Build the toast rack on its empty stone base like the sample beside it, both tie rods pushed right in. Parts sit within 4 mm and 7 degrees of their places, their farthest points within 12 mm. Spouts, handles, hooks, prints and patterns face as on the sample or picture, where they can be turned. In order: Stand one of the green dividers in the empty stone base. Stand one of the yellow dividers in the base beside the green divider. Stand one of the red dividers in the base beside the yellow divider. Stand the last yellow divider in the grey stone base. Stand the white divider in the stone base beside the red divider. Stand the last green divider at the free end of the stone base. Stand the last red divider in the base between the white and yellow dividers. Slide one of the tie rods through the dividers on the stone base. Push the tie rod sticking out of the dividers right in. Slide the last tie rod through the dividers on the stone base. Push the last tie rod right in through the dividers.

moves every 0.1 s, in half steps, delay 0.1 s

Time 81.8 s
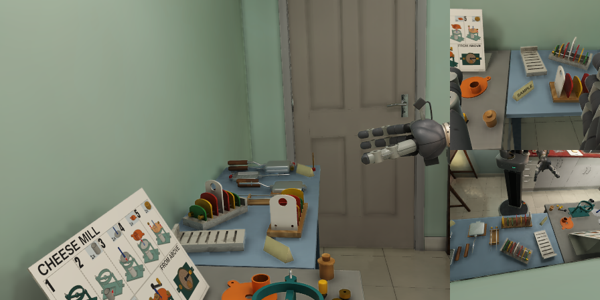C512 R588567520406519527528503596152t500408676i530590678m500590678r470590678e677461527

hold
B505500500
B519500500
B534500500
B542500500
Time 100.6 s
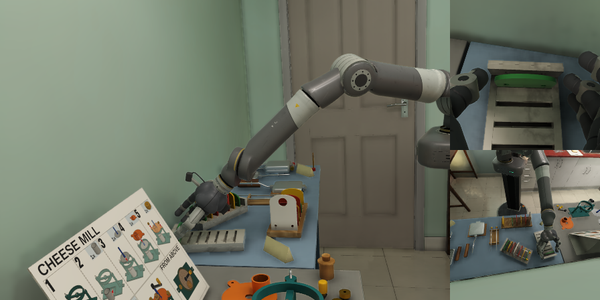C512 R459621565427568510512498599096t500441676i530573678m500561678r470573678e590515559

R537408526499484498500
R552416537501478497500
R562434542499474498500
R569450545499470498500
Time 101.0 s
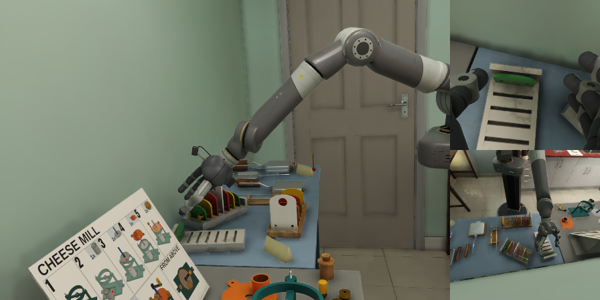C512 R467603572427568501499498600096t500441676i530573678m500561678r470573678e598494574

R570468547499470498500
R569476545500470500500e544454608
R571486544499468498500e544466601
R578494548499466498500e545472600
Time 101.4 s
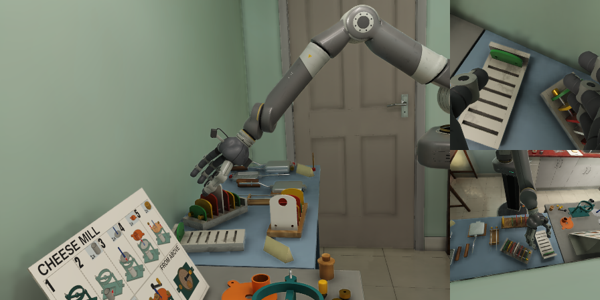C512 R482595582428568486478497597096t500441676i530573678m500561678r470573678e607483595

R590500562499462498500e546474587
R595506566499460498500
R594512560498460497500
R590516558498460497500
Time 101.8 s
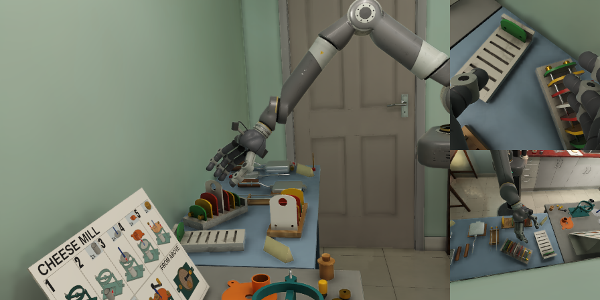C512 R501595594435569467452496588096t500441676i530573678m500561678r470573678e616478611

R589520561498462497500
R587522562499462498500
R587526562499462498500
R586530560498462497500
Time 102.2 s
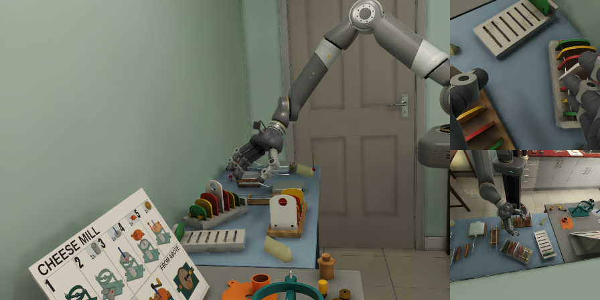C512 R520599607447569451429497571096t500441676i530573678m500561678r470573678e621479623

R586532560498462497500
R585534561499462498500
R582536558499462498500
R576538552499466498500
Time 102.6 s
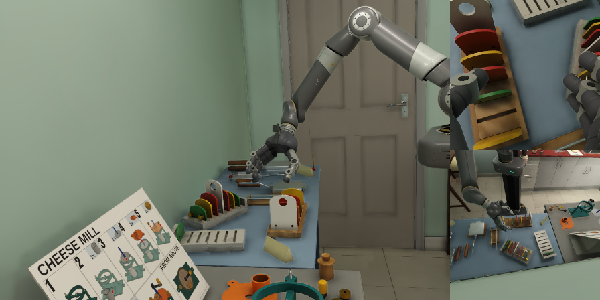C512 R538606620463569438413497548096t500441676i530573678m500561678r470573678e623486634

R567538546499470498500
R551534536501476497500
R536530524501484497500
R518524512500492500500
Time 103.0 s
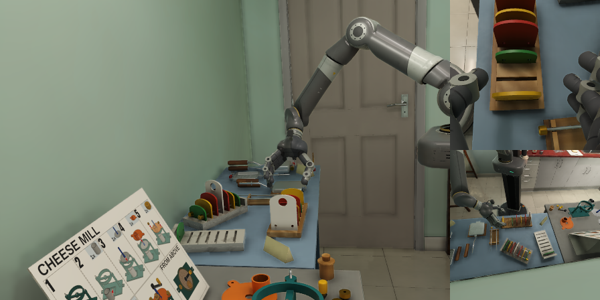C512 R552613629477569432405498530096t500441676i530573678m500561678r470573678e624493641

R505520504
hold
hold
R500500500
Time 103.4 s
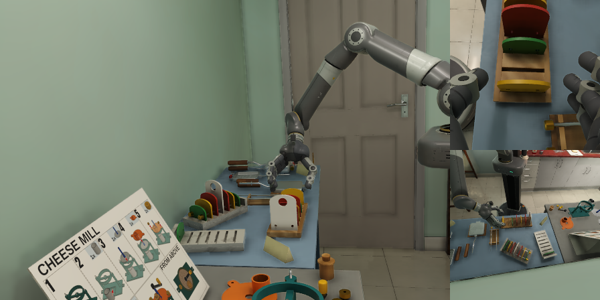C512 R553617630478569431404498528096t500441676i530573678m500561678r470573678e623495642

hold
R500504500
R500514500
R500524500
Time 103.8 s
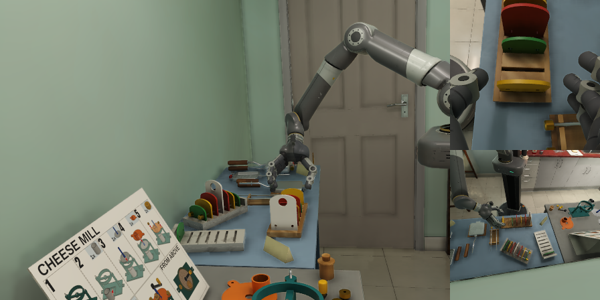C512 R553617630478569431404498528096t500441676i530573678m500561678r470573678e623495642

R500534500
R500536500e485524503
R502530499e486520500
R500516500e494512502
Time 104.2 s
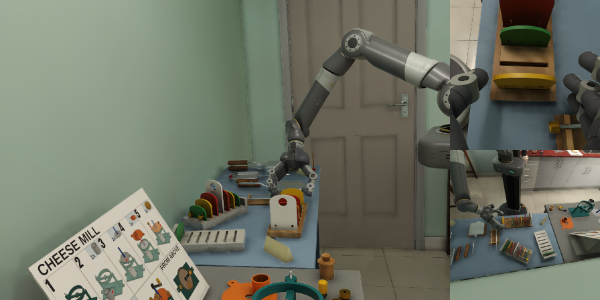C512 R553625630479569431404498528096t500441676i530573678m500561678r470573678e620500644

R500506500e497506502
R500502500e498502501
hold
hold
Rt500507500m500493500
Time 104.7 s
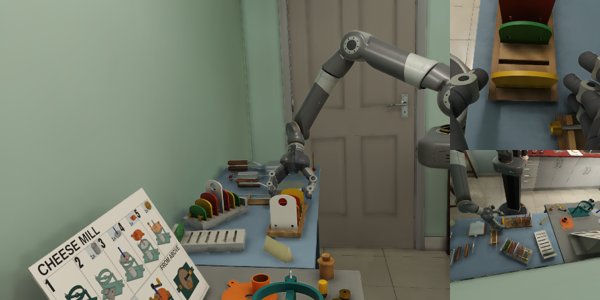C512 R553626630478569431404498528096t500441676i530573678m500561678r470573678e620501644

hold
Rm500493500
Rt500504499m500493500
Rt500503499m500493500
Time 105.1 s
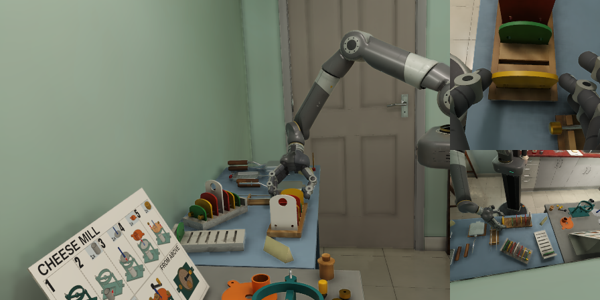C512 R553626630478569431404498528082t500447676i530573678m500553678r470573678e620501644

Rm500493500
Rt500503499m500493499
Rt500505499
Rt500507500m500494500
Rt500508500
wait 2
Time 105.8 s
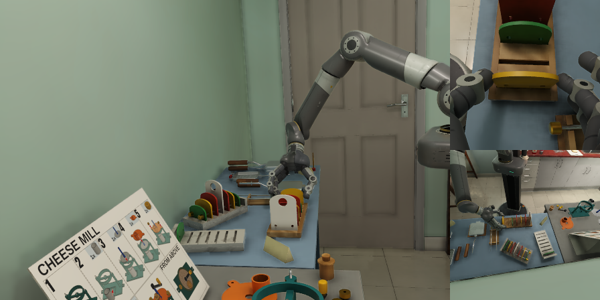C512 R553626630478569431404498528078t500450675i530573678m500551678r470573678e620501644

R500484500
R499464498
R489442491500504500500
R475428481500512500500
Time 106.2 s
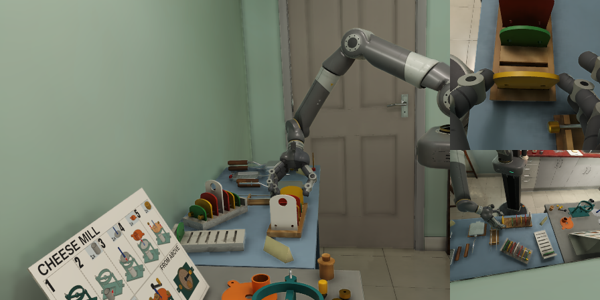C512 R553621629478569431404498529078t500450675i530573678m500551678r470573678e622496642

R455430465502522499500
R438442450500530500500
R428458443501534502500
R423470443502536503500
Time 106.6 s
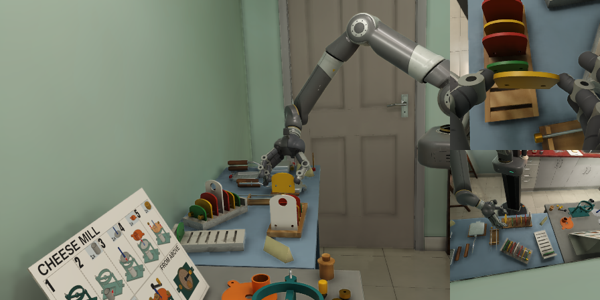C512 R543608622468570436410498543078t500450675i530573678m500551678r470573678e623487634

R422478442502536503500
R423484439501536502500
R423490439501538502500
R422496442504538502500
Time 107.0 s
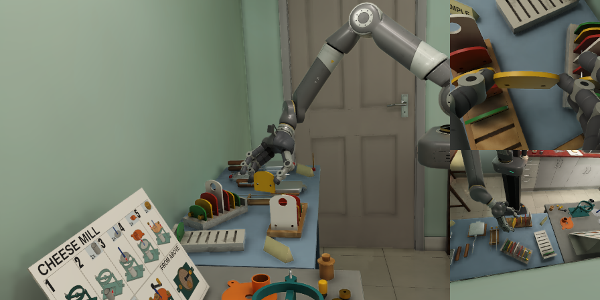C512 R524603608450570449427497568078t500450675i530573678m500551678r470573678e621480622

R422500442504538502500
R422502442502536503500
R431504448502532503500
R444504456504528502500e475510466
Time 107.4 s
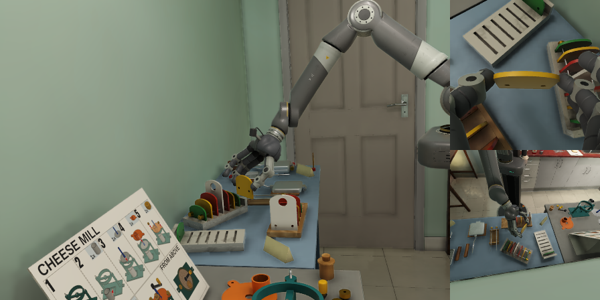C512 R509602596438570464445495583077t500450675i530573678m500551678r470573678e617480616

R449506460503526501500e467506437
R450506461503524501500e462504412
R448506463504524502500e463508402
R448506465502524503500e466512400
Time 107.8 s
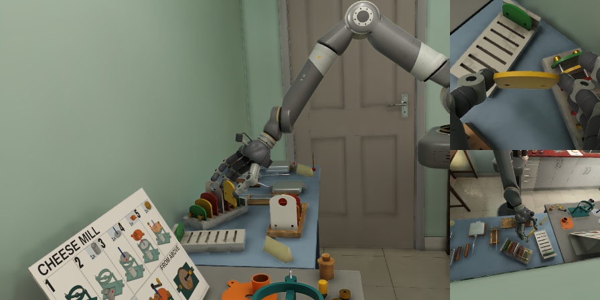C512 R496604586432570479464493593077t500450675i530573678m500551678r470573678e608482599

R448510465501524502500
R443512461504526502500
R439514456504528502500
R436516452504530502500
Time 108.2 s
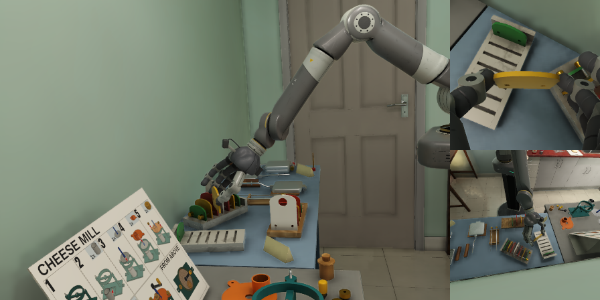C512 R484606578429570493482492598077t500450675i530573678m500551678r470573678e601488576

R433520451504532502500
R433526451504530502500
R440530454504526502500
R456532467504520502500e481578433
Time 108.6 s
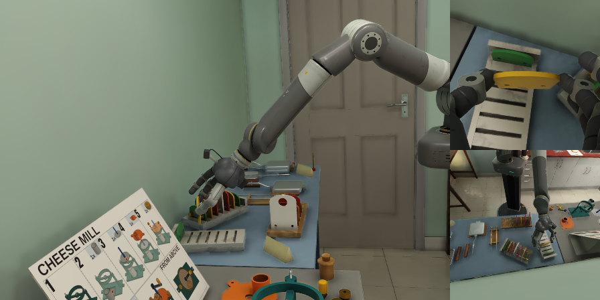C512 R470611568429570509505491600077t500450675i530573678m500551678r470573678e596504555

R475532481502512503500e489556459
R488528493502506503500e493538478
R497524499
R500516500
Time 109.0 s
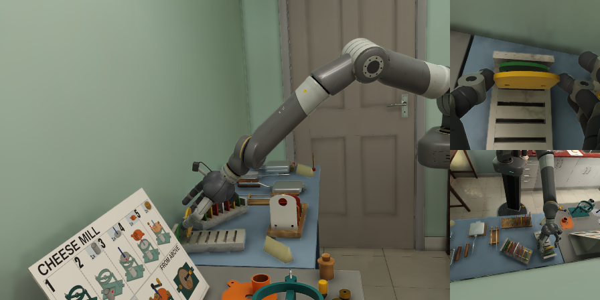C512 R465618564429569516513490599077t500450675i530573678m500551678r470573678e594513549

hold
hold
hold
hold
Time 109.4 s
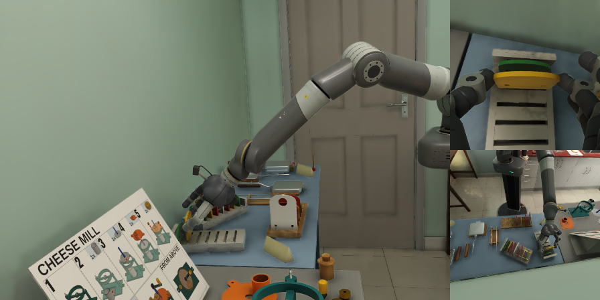C512 R465619564429569516513490599077t500450675i530573678m500551678r470573678e594514549

R498504501
R498506501
R498510501
R500512500
R501508497
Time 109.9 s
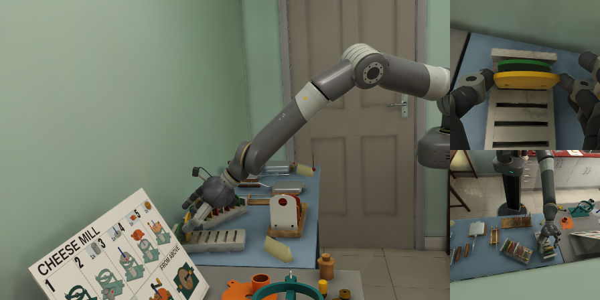C512 R465621564429569516513490599077t500450675i530573678m500551678r470573678e594516549

R499504496e496502505
R500504500494500502500
R502508506488500501500
R502510506488500501500
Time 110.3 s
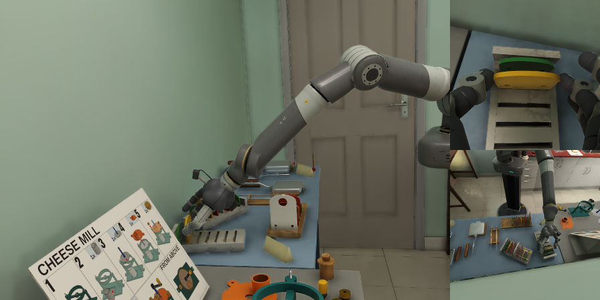C512 R465623564429569514513493599078t500451675i530573678m500552678r470573678e593515551

R502508506491500501500
hold
hold
R500502500t500490500m500507500
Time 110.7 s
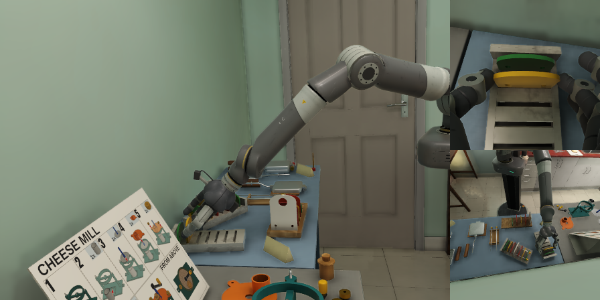C512 R465624564429569511513498599078t500451675i530573678m500552678r470573678e592515552

hold
Rt500490500m500507500
Rt500492500m500506500
Rt500496500
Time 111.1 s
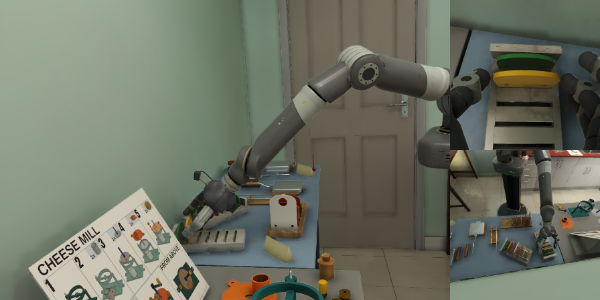C512 R465624564429569511513498599093t500441675i530573678m500558679r470573678e592515552

Rt500499500m500502499
hold
Rt500501500
hold
Rt500501500
Rt500501500
hold
R501496502
R509486506500496500500
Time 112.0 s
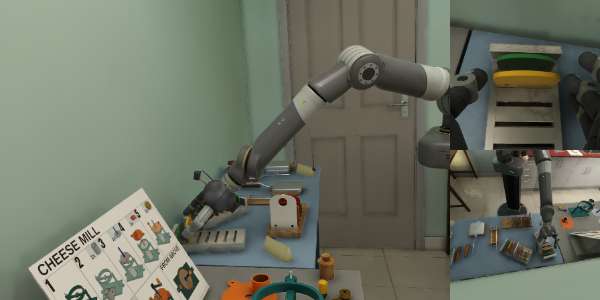C512 R465624564429569511513498599097t500440675i530573678m500561678r470573678e592515553

R521474510500490500500
R542464520500480500500
R561460529500470500500
R571460534500464500500
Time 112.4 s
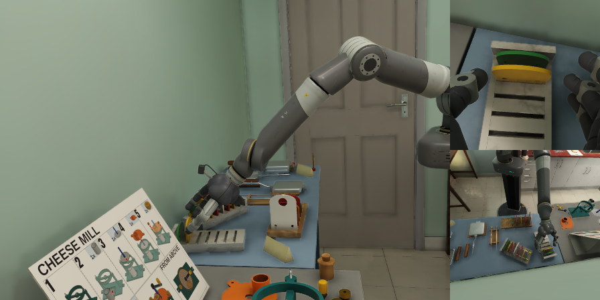C512 R472618567428569503502498600097t500440675i530573678m500561678r470573678e596503555

R575464536499464498500
R574466535499462498500e524432575
R572468536499462498500
R573470537499462498500
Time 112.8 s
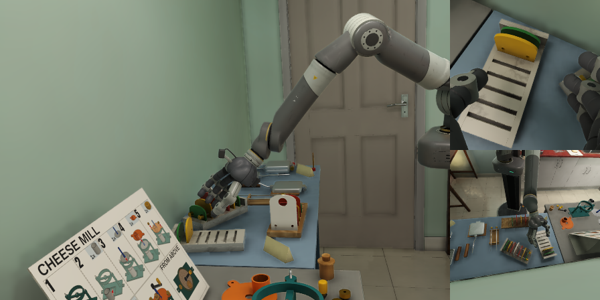C512 R485611574429569486478498598097t500440675i530573678m500561678r470573678e601492564

R574472535499462498500
R574474535501460497500
R574476535499460498500
R572478536499462498500
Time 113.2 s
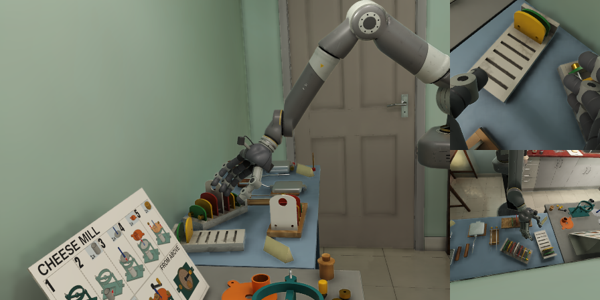C512 R503604582437569465449497586097t500440675i530573678m500561678r470573678e607481581

R572480536499462498500
R572484536499460498500
R571486537499462498500
R571492537498462497500
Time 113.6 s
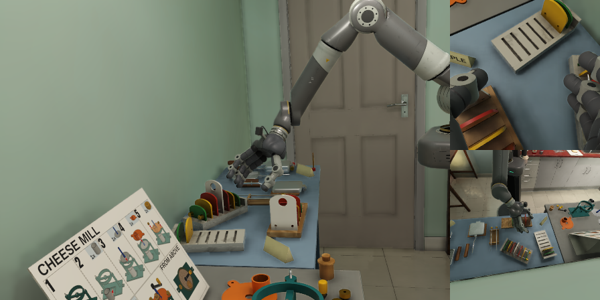C512 R519599589449569449427497568097t500440675i530573678m500561678r470573678e611477592

R571496534499460498500
R571504534499460498500
R568514533501462497500
R562534531501466497500
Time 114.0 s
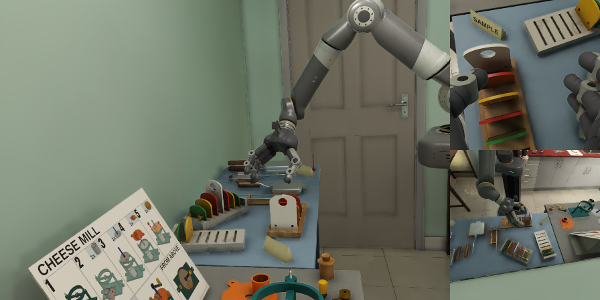C512 R535599597466569436411498545097t500440675i530573678m500561678r470573678e612478602

R553548525499470498500e477536535
R533552516499480498500
R514548507
R504534502500498500500
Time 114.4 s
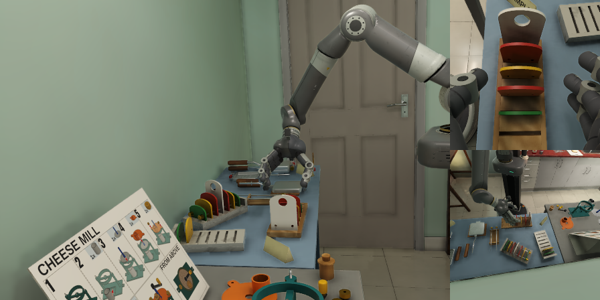C512 R545609601479569431404498528097t500440675i530573678m500561678r470573678e608486608

R501522502
hold
R502504499
hold
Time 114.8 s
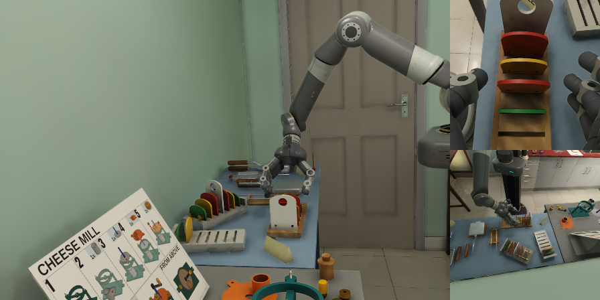C512 R545613601479569431404498528097t500440675i530573678m500561678r470573678e606488609

R500500500
R498502501
R500514500
R500528500
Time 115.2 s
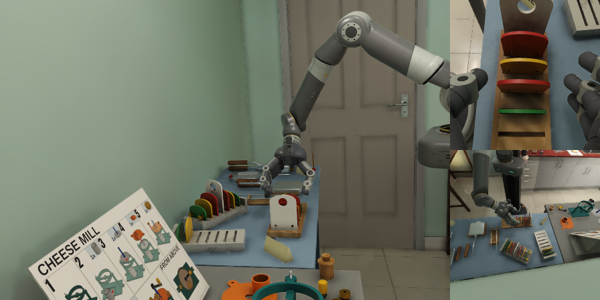C512 R545613601479569431404498528097t500440675i530573678m500561678r470573678e606488609

R500540500
R500546500
R500536500
R500522500
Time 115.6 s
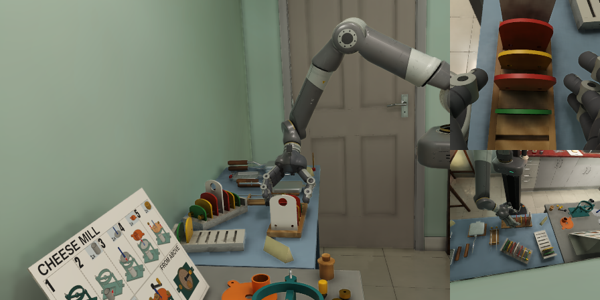C512 R545622601479569431404499528097t500440675i530573678m500561678r470573678e603494611

R501510502
hold
R500500500
hold
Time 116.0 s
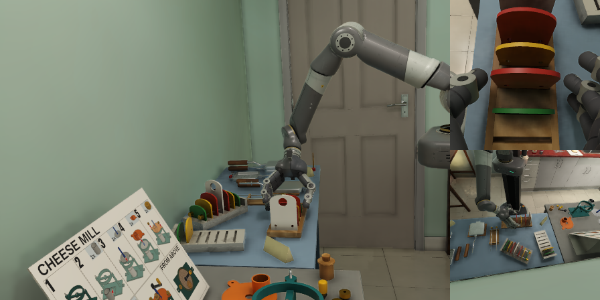C512 R545624601479569431404498528097t500440675i530573678m500561678r470573678e602495612

Rt500508500m500493500
hold
Rt500508500m500493500
Rm500493500
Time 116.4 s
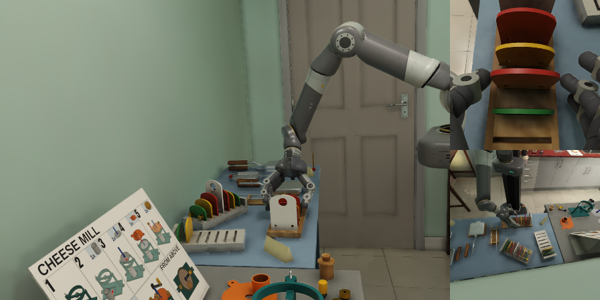C512 R545624601479569431404498528084t500447675i530573678m500555678r470573678e602495611

Rm500494500
Rt500503499m500494500
Rt500505499m500494500
Rt500506499
Rt500506500
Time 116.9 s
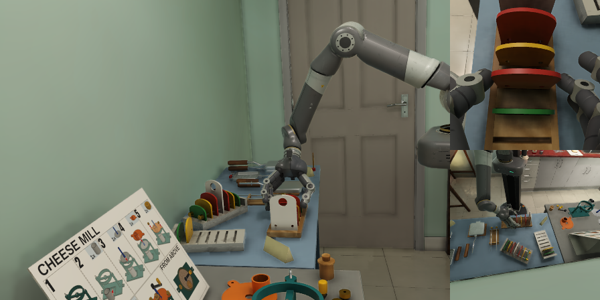C512 R545624601479569431404498528078t500450675i530573678m500551678r470573678e602495611

Rt500506500
Rt500506501
hold
hold
R500482500
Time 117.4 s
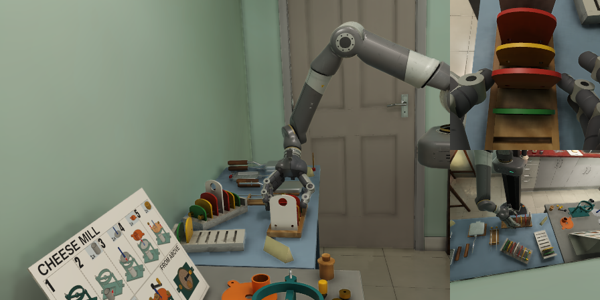C512 R545624601479569431404498528078t500450676i530573678m500551678r470573678e602495611

R497464499e512476485
R493440497500502500500e520460477
R487422492500508500500e529448471
R469416482501518502500
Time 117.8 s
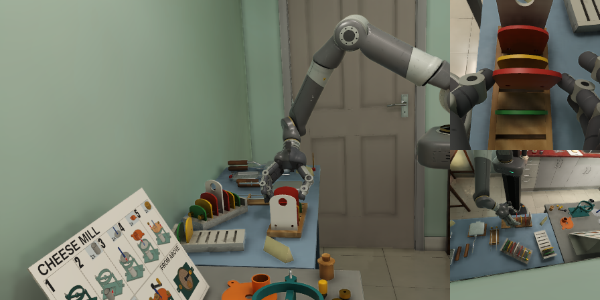C512 R544612601477570432405498531078t500451676i530573678m500552678r470573678e607487607

R453424474501526502500
R442442467501532502500
R436462466501536502500
R436478466503538501500
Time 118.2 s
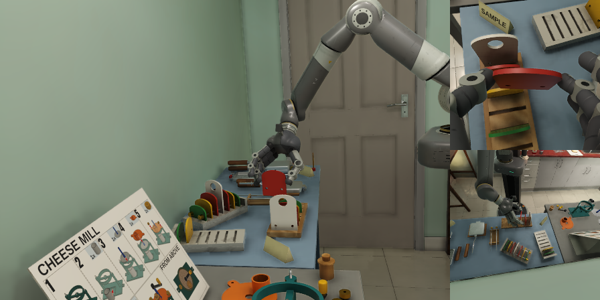C512 R531599594461570440415497552078t500451676i530573678m500552678r470573678e612477597

R436488466503538501500
R437496463501538502500
R437502463502538503500
R435506464504536502500e492504445
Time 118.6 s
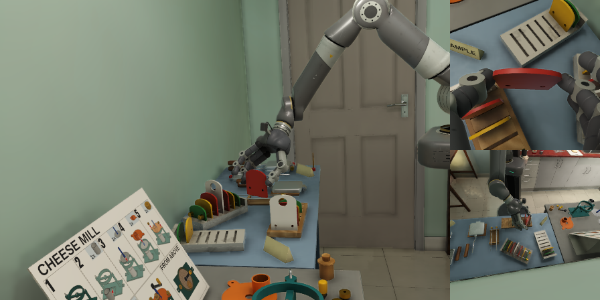C512 R517598586445570454433496574078t500451676i530573678m500552678r470573678e613475587

R435510464504536502500
R435514464504538502500
R435518464502540503500
R435520464502538503500
